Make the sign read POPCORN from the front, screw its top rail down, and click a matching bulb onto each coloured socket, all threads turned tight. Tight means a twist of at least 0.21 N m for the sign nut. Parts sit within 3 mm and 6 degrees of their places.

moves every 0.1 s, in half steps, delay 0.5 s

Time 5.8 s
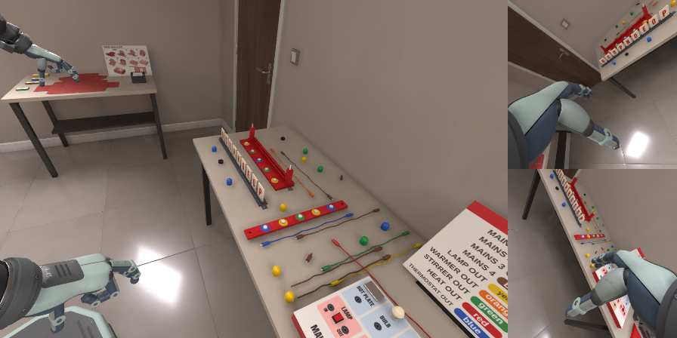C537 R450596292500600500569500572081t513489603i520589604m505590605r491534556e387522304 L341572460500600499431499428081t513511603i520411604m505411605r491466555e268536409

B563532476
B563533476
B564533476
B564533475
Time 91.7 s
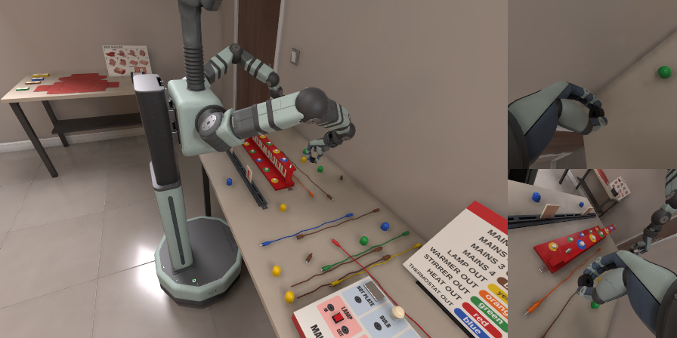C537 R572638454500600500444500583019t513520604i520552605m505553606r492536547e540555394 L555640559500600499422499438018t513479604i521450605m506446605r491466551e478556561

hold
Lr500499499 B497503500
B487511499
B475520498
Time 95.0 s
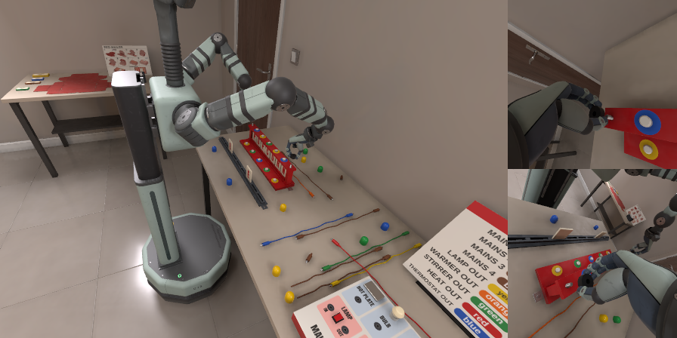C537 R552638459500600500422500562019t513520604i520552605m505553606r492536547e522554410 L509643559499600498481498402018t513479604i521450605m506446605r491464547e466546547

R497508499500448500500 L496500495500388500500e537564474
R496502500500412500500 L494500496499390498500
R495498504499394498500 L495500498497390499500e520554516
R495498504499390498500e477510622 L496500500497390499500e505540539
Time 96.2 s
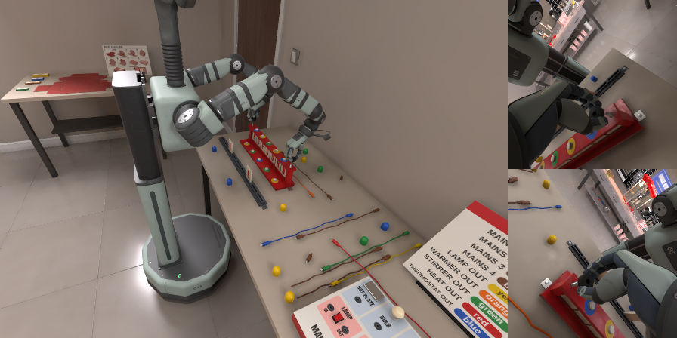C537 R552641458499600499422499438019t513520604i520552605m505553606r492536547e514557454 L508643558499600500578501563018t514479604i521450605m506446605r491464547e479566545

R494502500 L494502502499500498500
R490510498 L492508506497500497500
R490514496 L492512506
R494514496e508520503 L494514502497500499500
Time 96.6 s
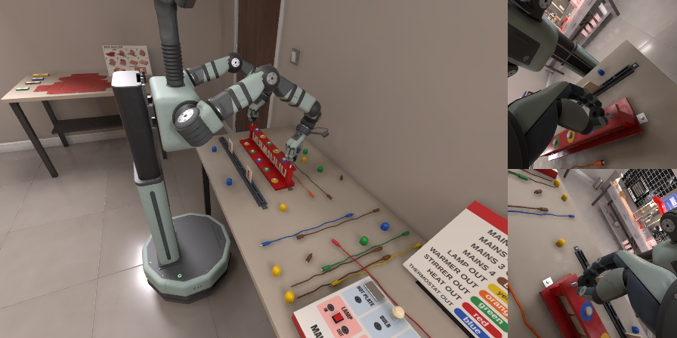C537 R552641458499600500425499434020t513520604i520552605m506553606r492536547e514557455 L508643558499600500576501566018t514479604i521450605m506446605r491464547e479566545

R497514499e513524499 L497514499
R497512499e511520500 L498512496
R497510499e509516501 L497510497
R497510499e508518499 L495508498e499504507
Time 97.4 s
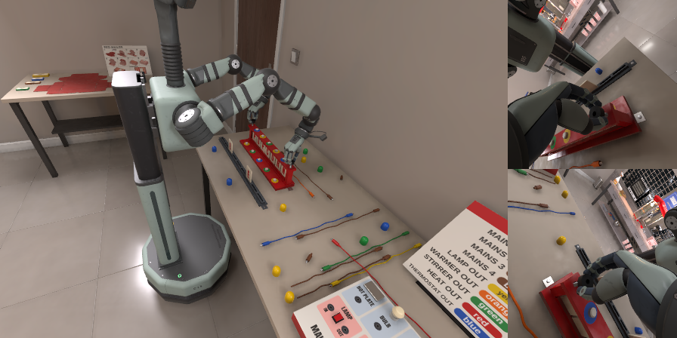C537 R551646458499600500425499434020t513520604i520552605m506552606r492536547e515561456 L508647559500600497576502566018t514479604i521450605m506446605r491464547e478569548

hold
L497498497
L496492495
hold
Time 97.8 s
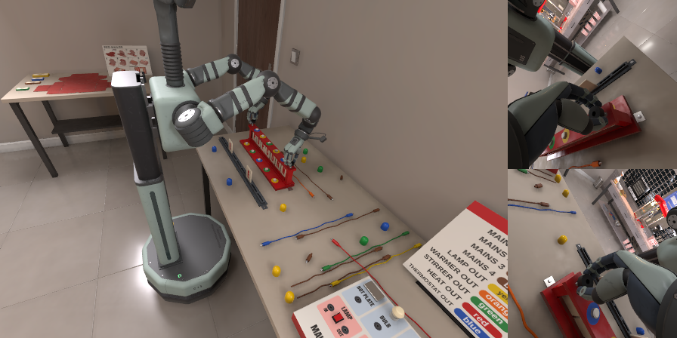C537 R551647458499600500425499434020t513520605i520552605m506552606r492536547e515562456 L508647559500600497575501566018t513479604i521450605m506447605r491464547e478568549

hold
L497502499
L497506499
L496508500
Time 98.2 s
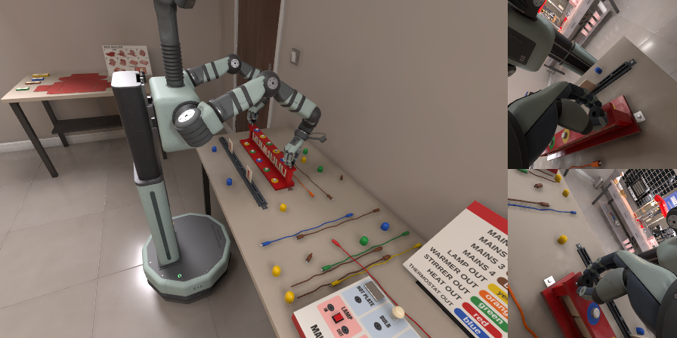C537 R551647458499600500425499434020t513520604i520552605m506552606r492536547e515562456 L508647559500600497576502566018t514479605i521450605m506447605r491464547e477568548

L495508498
hold
hold
L495500498
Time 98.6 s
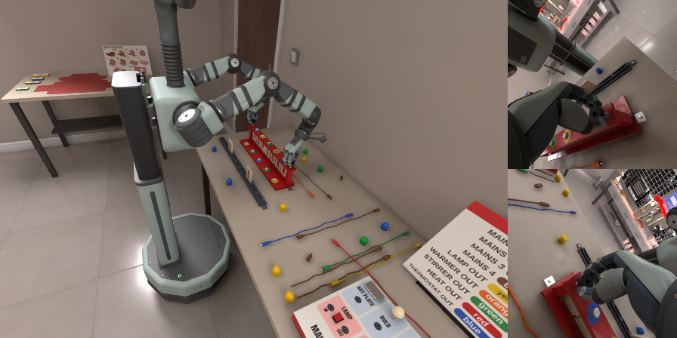C537 R551647458499600500424499434020t513520605i520552605m506552606r492536547e515562456 L508647559500600497576502566018t514479605i521450605m506447605r491464547e478568549

L495494498
L495494498t501481494i497508497m500508497
hold
L497502499
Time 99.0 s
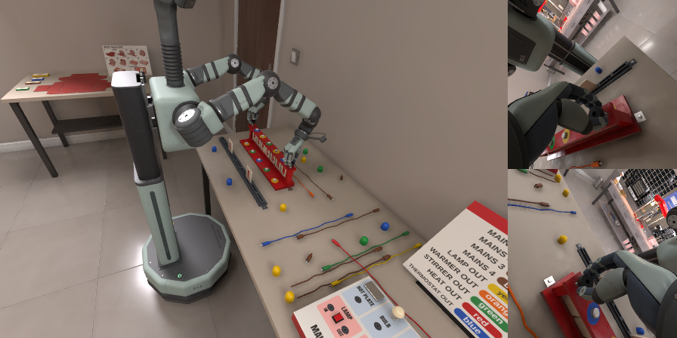C537 R551647458499600500425499434020t513520605i520552605m506552606r492536547e515562456 L508647559500600497575501566018t514479605i521451605m506447605r491464547e477568549

L497506499
L497506497
L495508498
Lt501481495i499508498
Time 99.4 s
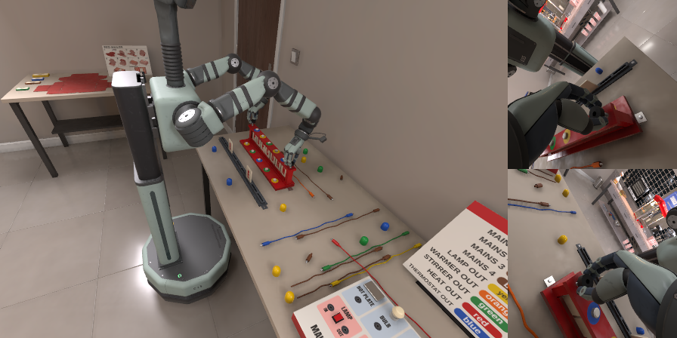C537 R551647458499600500424499434020t513520605i520552605m506552606r492536547e515562456 L507646559500600497576502566018t513479604i520450605m506447605r491464547e477567549

L497506499
hold
hold
L497500499
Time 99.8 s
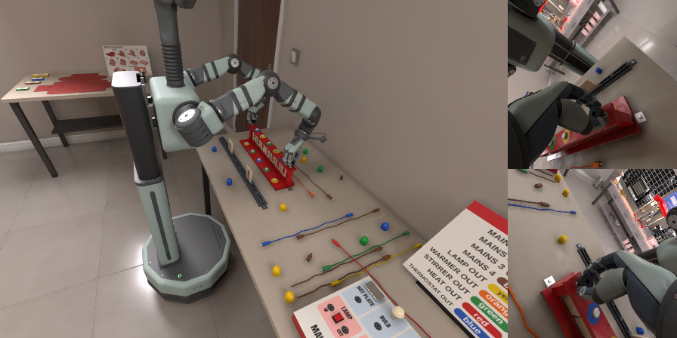C537 R551647458499600500424499434020t513520605i520552605m506552606r492536547e515562456 L507647559500600497575502566019t513479604i519450605m506447605r491464547e477568549

L497494497
L497494497
hold
L496502500
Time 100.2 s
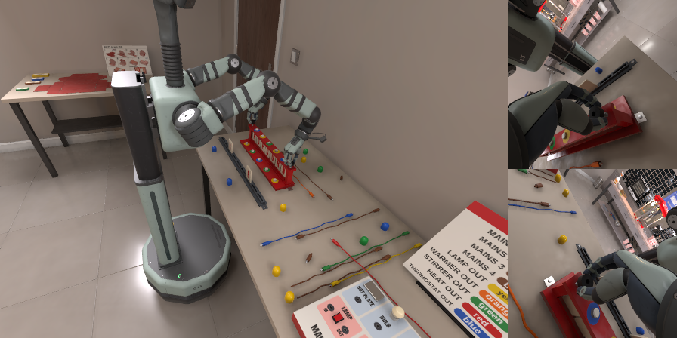C537 R551647458499600500425499434020t513520605i520552605m506552606r492536547e515562456 L507647559500600497575502566019t513479604i519450605m506447605r491464547e477568549

L496506500
L497508499
L497508499
hold
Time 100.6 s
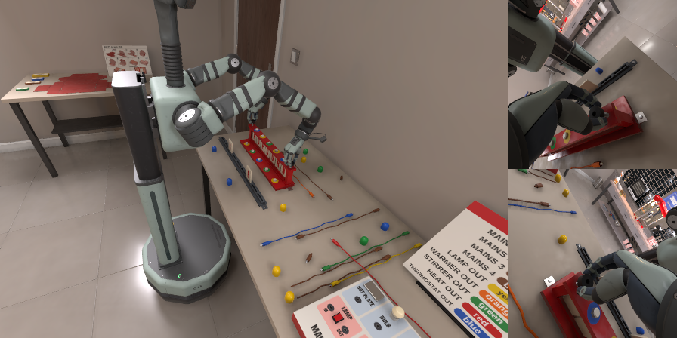C537 R551647458499600500424499434020t513520605i520552605m506552606r492536547e515562456 L508646558500600497575502566019t512479605i519450606m506446605r491464547e477567548

Rt502519495m499490496
hold
Lt503481495i499508497
hold
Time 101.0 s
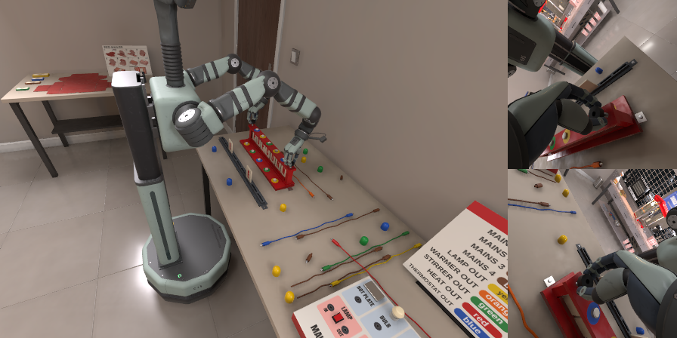C537 R551647458499600500424499434020t513520605i520552605m506552606r492536547e515562456 L508647559500600497575502566019t512479604i519450606m506446605r491464547e477568549

L497498499
L496488500
L495480498
L497476497
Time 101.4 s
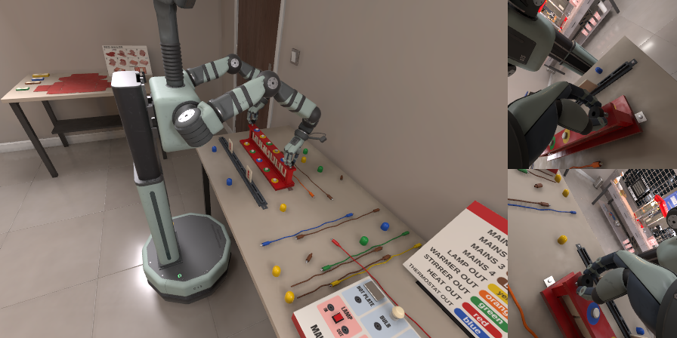C537 R551647458499600500425499434020t513520605i520552605m506552606r492536547e515562456 L507647559500600497575502566018t512479604i519450606m506446605r491464547e478568549

L497482497
L497490497
hold
L497498499
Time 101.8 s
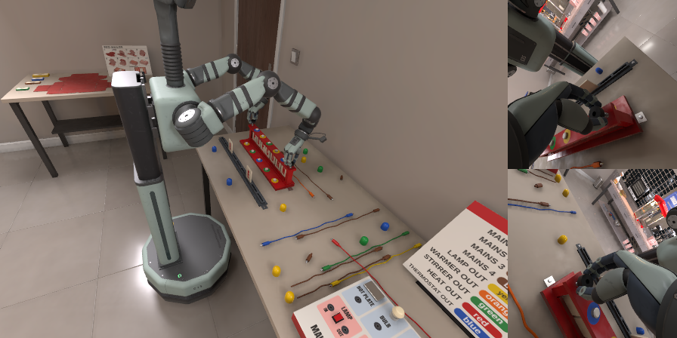C537 R551647458499600500424499434020t514520605i520552606m505552606r492536547e515562456 L507646559500600497575502566018t513479605i520450605m506446605r491464547e477566548

hold
hold
hold
hold
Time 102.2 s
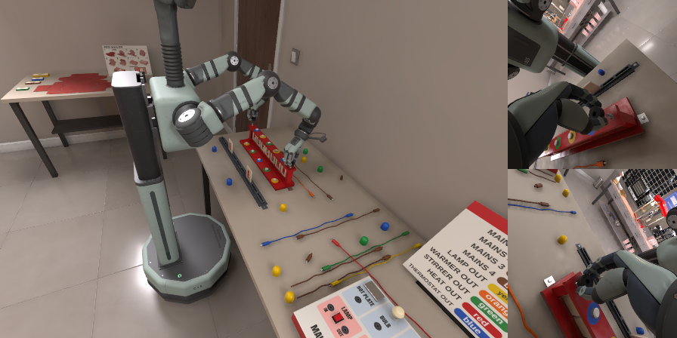C537 R551647458499600500425499434020t514520605i520552606m505552606r492536547e515562456 L507642558500600497576502566018t513479605i520450605m506446605r491464547e477565547

L495500498
hold
Lt504481494m499509496
hold
Rt500519495
hold
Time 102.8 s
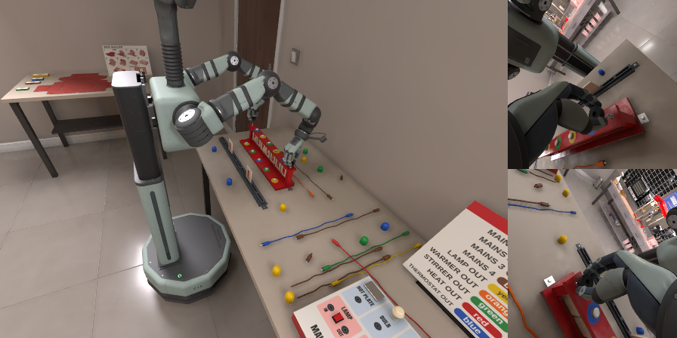C537 R551647458499600500425499434020t514520605i520552606m505552606r492536547e515562456 L508642559500600497576502566018t513479605i520450605m506446605r491464547e477565547

L496504500
L494510500502500499500t501482495
L492514501
L494514500
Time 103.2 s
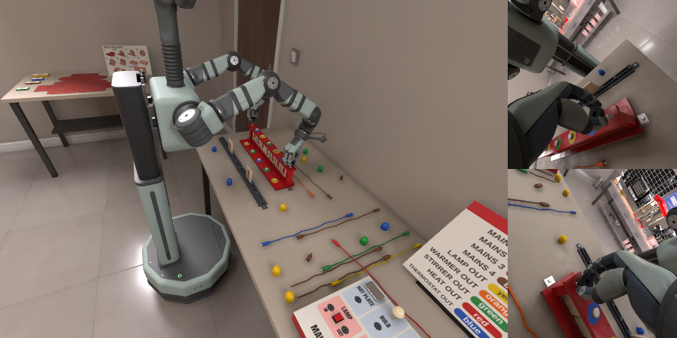C537 R551647458499600500425499434020t514520605i520552606m505552606r492536547e515562456 L507642558500600497576502566018t514479605i520450605m506446605r491464547e477565547

L496514500
L497512499
L497510499
L497510497
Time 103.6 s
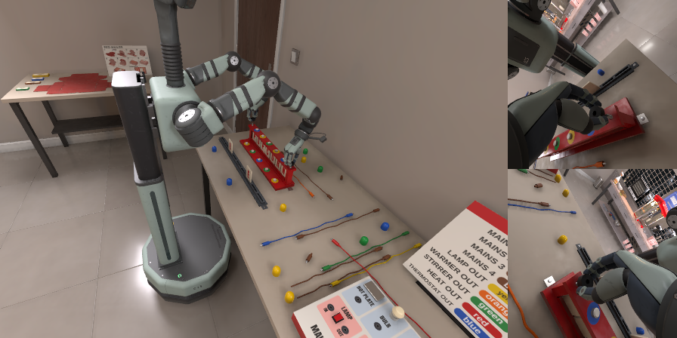C537 R551647458499600500424499434020t513520605i520552605m505552606r492536547e515562456 L507644559500600498576501565018t514479605i520450606m506446605r491464547e477566549

L497508497
hold
hold
hold
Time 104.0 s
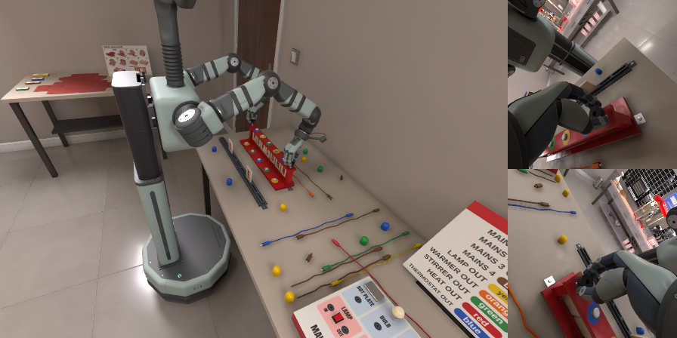C537 R551647458499600500424499434020t513520605i520552605m505552606r492536547e515562456 L507647559500600498575501566019t514479605i520450606m506446605r491464547e477568549

R497504499t500523493i498489496m499489495 L496504500t501479493i498510496m499510496
R497510499500506500500 L496510500500508500500t501478493m499511496
R496510500500544500500m500488495e538516445 L497508499500544500500
R496504502502586499500t501523493i498488496m500488495e552510402 L499502498502584499500
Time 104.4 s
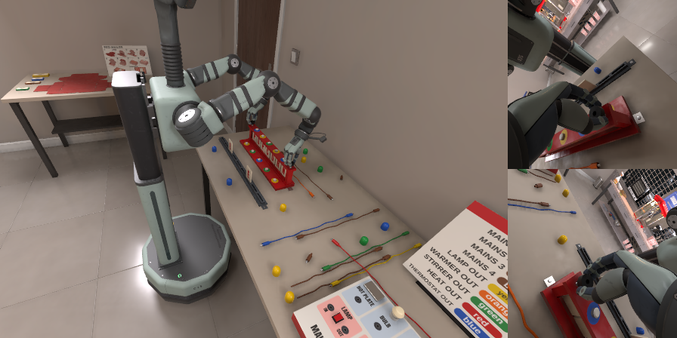C537 R551647458499600500424499434020t513520605i520552605m505552606r492536547e515562456 L507648559500600498575501566019t514479605i520450606m506446605r491464547e477569550

R497500499502606499500 L498500496502606499500
R496500502500610500500 L499500498500610500500
R497500503500610500500 L497500499501610502500t498477493
R499500503501612502500 L497500499501612502500
R499500503501610502500 L498502496500610500500
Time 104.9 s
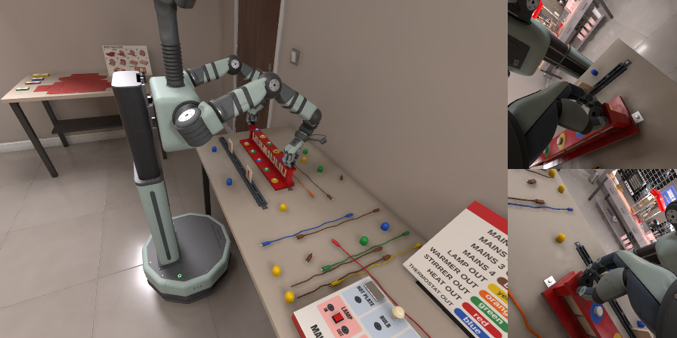C537 R551649458499600499412499453019t513520605i520552605m506552606r492536547e521563446 L507650559500600498588501547018t513479605i519450605m506446605r491464547e480567542

R501500502500610500500 L496502495500610500500e479454470
R501500502500610500500t504523493 L496500495501612502500e474456500
R500500500500610500500 L496500495502612504500t496477492m499509496
R502500499500610500500 L494500496501612502500
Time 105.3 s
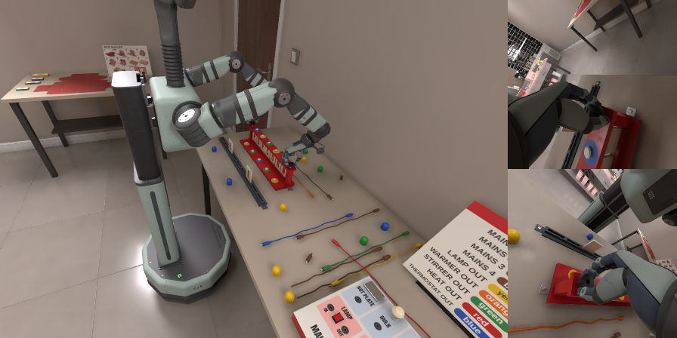C537 R551649458499600499405500530019t511520605i520551605m506553606r492536547e525559426 L507650559499600499595501469018t516479605i519450605m506448605r491464547e481558526

R499500498500608500500 L493500494499610503500
R499500498500608500500 L491502495499608503500t495479492
R499502498500606500500 L490502498501608502500
R498500496498600501500 L488500498501602502500t495480493m500512495
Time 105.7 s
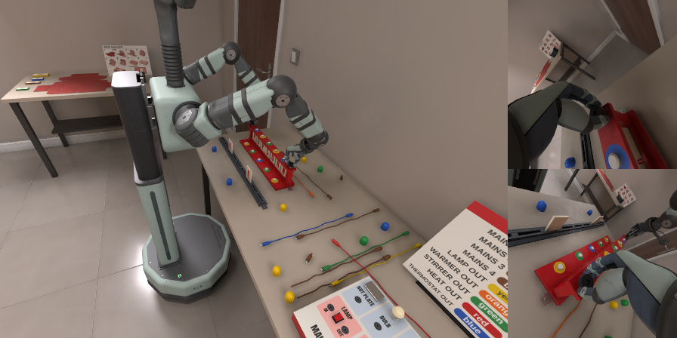C537 R551649459498600500457499590019t512520605i520551605m506553606r492536547e520551410 L508650559499600500543500410018t517479605i520449605m506447605r491464547e475548523

R498500496498594501500 L488502498501594502500
R498502496498590501500 L487502501501590502500
R497502497498588501500e492480594 L487500501499590503500
R497502497498588501500 L488502503499588503500
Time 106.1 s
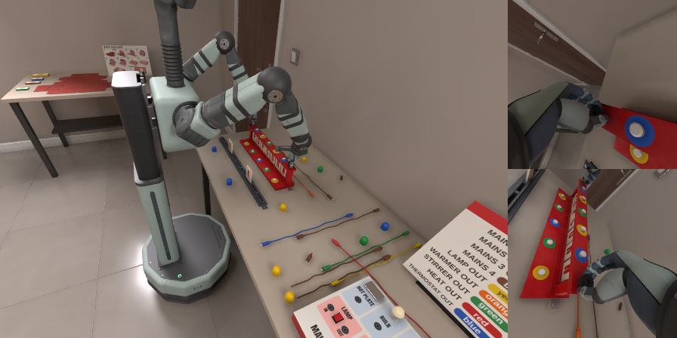C537 R552649459498600501536500593019t512520605i521551606m506553606r492536547e514545404 L509650558499600500464500407018t515477604i520448606m505446605r491464547e467539526

R494502496498588501500 L488502503501588502500
R494502496498592501500 L491502504501592502500
R494502496498598501500 L491502504501598502500
R495502498499604503500 L491502504500604500500
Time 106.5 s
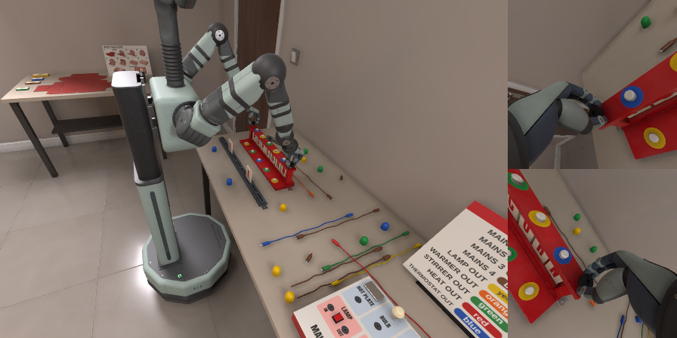C537 R552649458498600501588501548019t513520605i521552606m506553606r492536547e511539418 L508650557499600501412500452018t513477604i520448606m506444606r491464547e457536544

R495502498499608503500 L493502505500606500500
R495502498499610503500 L495502504501608502500t501481494m498514494
R493502499499610503500 L496502506501610502500
R493502499501608502500 L498502505500610500500
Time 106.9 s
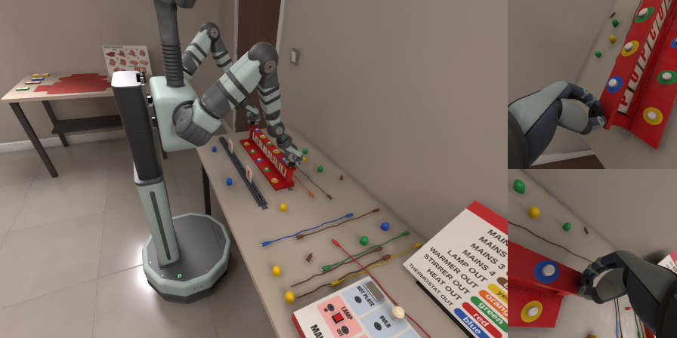C537 R552649458499600501599501483019t513520605i521552606m506553606r492536547e507539442 L508650557500600501401500517018t511477604i520449605m506444606r491464547e448541560

R493502499501608502500 L497500503500608500500
R494500500501608502500 L499500503500608500500
R494502500501608502500 L499502503500610500500
R494502500501606502500e522566517 L500500500502610499500
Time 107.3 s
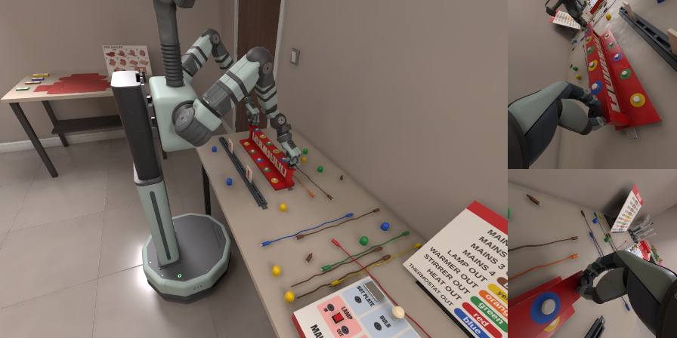C537 R552649457500600500557500418019t514520605i521552606m506552606r492536547e508548454 L507650558501600500443500582018t511477604i520449605m505445605r491464547e454549565

R494502502502608504500e520556507 L500500500502612499500
R494502502502608504500 L499502498502610499500t502479494
R496502502501606502500e537532459 L501502497500610500500
R496502502501604502500e545516425 L501502497501608502500
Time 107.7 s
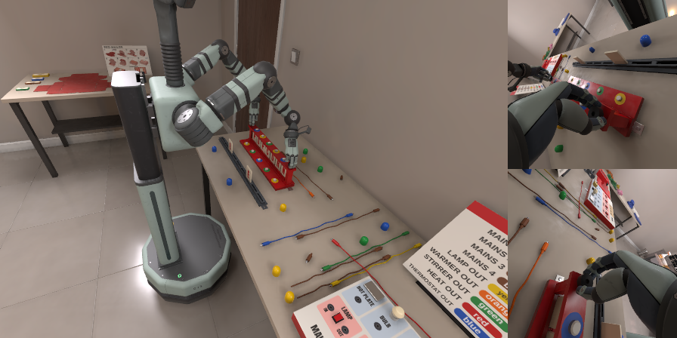C537 R552649457500600500479500402019t514520605i521552606m506552606r492536547e514560457 L506650559501600498520501598018t511478604i519450605m505445605r491464547e465560562

R496500502503576501500 L500500496500578500500
R497500499503532501500 L500500494500536500500
R496500500500506500500 Lt498478493m500511496
hold
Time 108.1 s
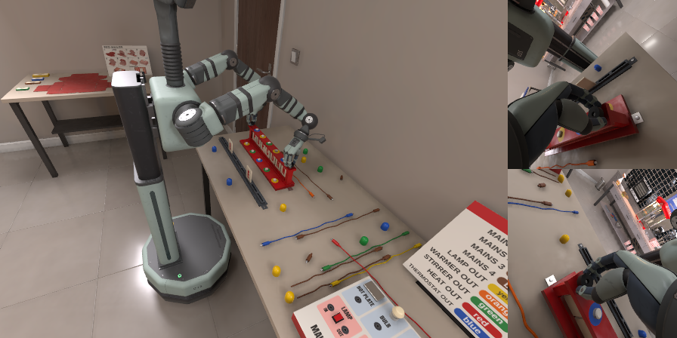C537 R551649458500600499415499448019t514520605i521552606m506552606r492536547e520569454 L506650559501600498585500553018t512479605i519450605m504447605r491464547e477567550

Rt501521494i497489496m499490496 Lt497480494i499509497m500510496
R497500499502498499500t500510498i499495498m500495498 L496500495t499491498i500504499m500505498
R497498499t500499500i501500500m500501500 Lt501500500i499500500m500500499
Ri501500500 Lt501501500i499499500
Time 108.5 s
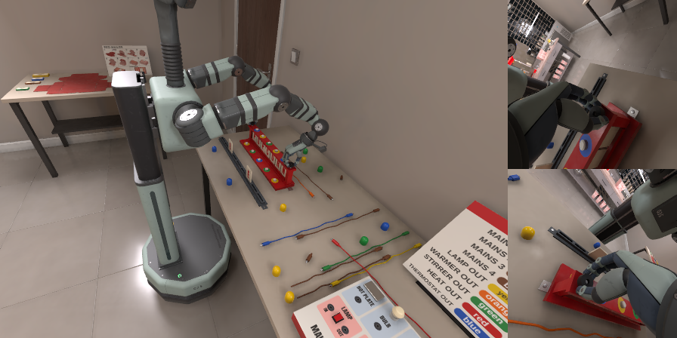C537 R551649458499600500401499490019t514520605i521552606m506552606r492536547e524570445 L507650559499600498599501511018t515479605i519449605m504447605r491464547e481569540

Ri500501500 Lm500499500
Rt500499500m500501500 Lt499500500i500499500m500499500
Rt500498500i499502500m500502500 L497500497500498500500t499501500i500498500m500498500
R496500500499466498500t500495499i499506499m500506499r500499501 L497500497500468500500t499505500i500493500m500495500r500501501
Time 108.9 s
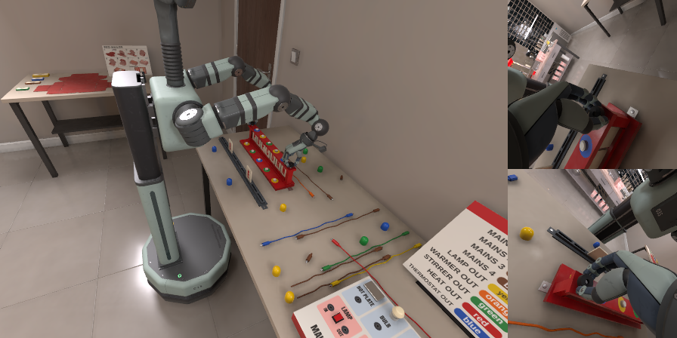C537 R551649458499600499400499491020t514519605i520552606m506552606r492536547e524570445 L507650559499600498599501511019t514479605i520449605m505447605r491464547e481568539

R495500498501422497500t499493499i500512499m500510499r500499504 L495500498500424500500t498508499i500487499m500491500r500501504
R496496500499398498500t499492499i499513499m499511499r500498506 L494498500500398500500t498509499i500484499m500490500r500502505
R496496500499394498500t499496500i500508500r500499506 L492496501500394500500t498504499i501491499r500502505
R497498497499392498500t499499500r500499505 L495498498500392500500t499501500i501497500m501496500r500501505
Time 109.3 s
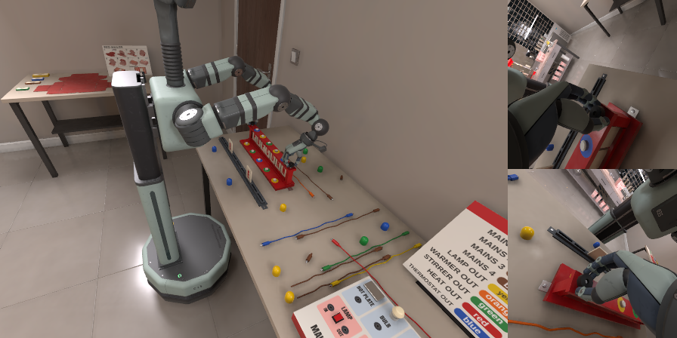C537 R551649458499600500401499490024t514517605i521554606m506555606r492536547e524570445 L507650559499600498599501511023t515481605i519447606m505445605r491464547e481568540

R500498494502392499500t499502500 L498498494500392500500t499499500
R500500494500392500500 L501498491500394500500
R500500496499394498500r500500501 L500498494502394499500e443456530
R501500497501394497500e469454493 L500498496502394499500
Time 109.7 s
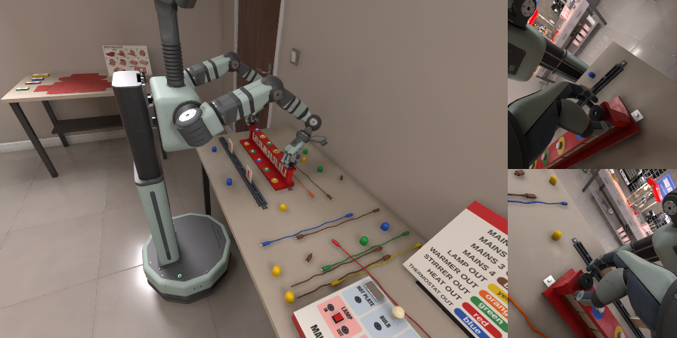C537 R551649458500600500429500430044t513510604i520566605m505566605r492534552e516563457 L506650559500600499571501570043t514489604i519432605m505435605r491466552e472565555

R501498497502394499500e482454477 L500498496500394500500
R503498497502392499500 L503498497500392500500
R501500497501392497500 L505498496502394499500
R502500499501392497500 L504498498502394499500
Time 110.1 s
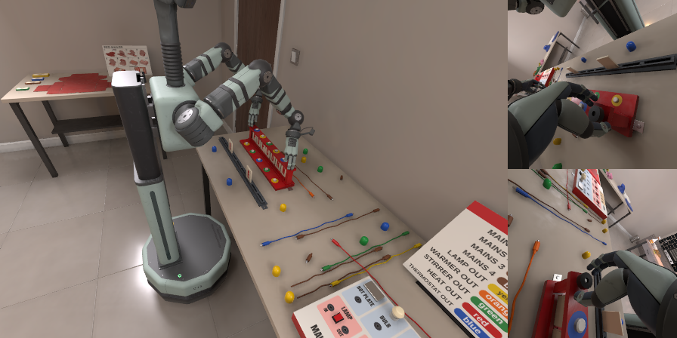C537 R552649457499600500502500400043t512512604i520567605m505567605r492534555e505552462 L507650558500600499498501600043t513489604i520433605m506434605r491467555e461556564

R502498499501392497500 L503498501502392499500
R502498499501398497500 L503498501501398497500
R501500497499404498500 L504498500501406497500
R502500499499408498500 L504498500502408499500e527484456
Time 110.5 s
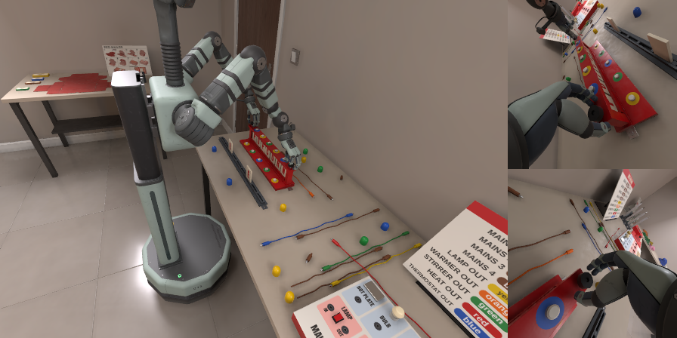C537 R552649458499600500574501432042t512512604i520567605m505567605r492534555e500542457 L507650558499600500426500568043t513488604i520433605m506434605r491467555e450546565

R502498499502412499500e541502381 L503498501500410500500e526496469
R499498498500412500500 L501496502499412498500e541502457
R498498501499410498500 L499496503501412497500
R498498501501408497500 L497498503501410497500
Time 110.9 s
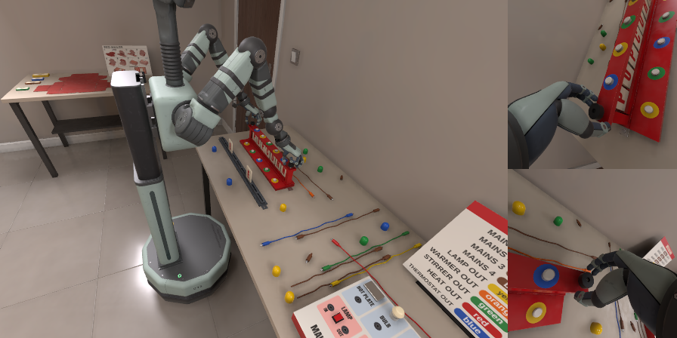C537 R551649458499600500600501502042t512512604i520567605m505567605r492534555e503536444 L508650558499600500400499498043t513488604i520433605m506434605r491467555e449539559

R500498500502404499500 L497498503502404499500
R498498501499398498500 L498500505500398500500
R497498503499392498500 L496500506499392498500
R495498504500392500500 L493500505499390498500
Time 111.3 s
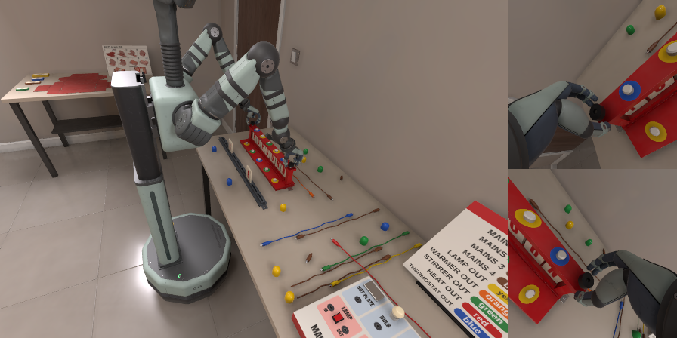C537 R551649458499600500578501562042t512512604i520567605m505567605r492534555e510538420 L508650558499600499422499438043t513488604i520433605m506434605r491467555e457539548

R494500502500392500500 L492500506500390500500
R494500500499392498500 L492500501500392500500
R494498500499392498500 L491500499500392500500
R494498500500392500500 L489500500500392500500
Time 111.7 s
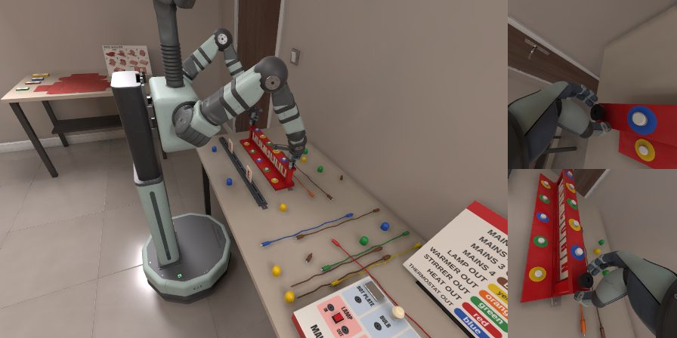C537 R552649458499600500514500599042t512512604i520567605m505567605r492534555e516545413 L508650559499600499485499401043t513488604i520433605m506434605r491467555e469543533

R496498500498392501500 L490500498499392498500
R496498500498392501500 L492500497499392498500e525556503
R496498500499394498500 L494500496499394498500
R493498499499394498500 L494498496499394498500e510546528
